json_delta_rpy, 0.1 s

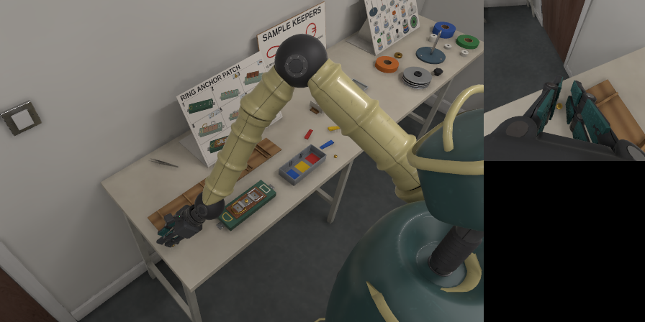R 687 219 853, 43 49 -76, 75 -66 0, 19. Camera 69 470 1943, 48 -45 -75, -69 -73 0

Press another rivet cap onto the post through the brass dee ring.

{"arm": {"position": {"x": 0.1, "y": -0.3, "z": -4.8}}}
